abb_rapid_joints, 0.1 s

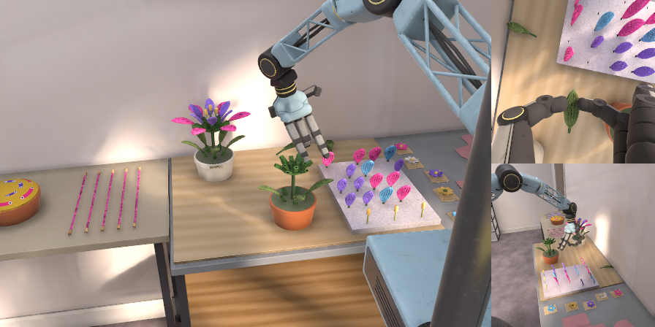R joints -10 60 17 70 -36 60 -152, 861 208 154, 5 -27 -96, -98 -21 1, 13, tips 0 -21 158, 30 115 165, 0 16 160, -30 117 163. Torso joints 597. Camera -433 467 864, 86 -6 -51, -9 -100 -3
MoveAbsJ [-10.4,60.3,17.0,69.8,-35.8,59.5,-151.7], vmax, fine, tool0;
g_MoveTo 13.3;
Set_thumb [0.0,-20.7,158.4];
Set_index [30.3,115.1,165.1];
Set_middle [0.0,16.0,160.3];
Set_ring [-30.3,116.7,163.5];
Set_torso [597.1];

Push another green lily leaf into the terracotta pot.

MoveAbsJ [-11.6,54.2,16.1,81.6,-45.1,53.0,-159.9], vmax, fine, tool0;
g_MoveTo 10.6;
Set_thumb [0.0,-19.5,157.6];
Set_index [30.3,119.9,160.8];
Set_middle [0.0,14.1,159.3];
Set_ring [-30.3,117.2,163.1];
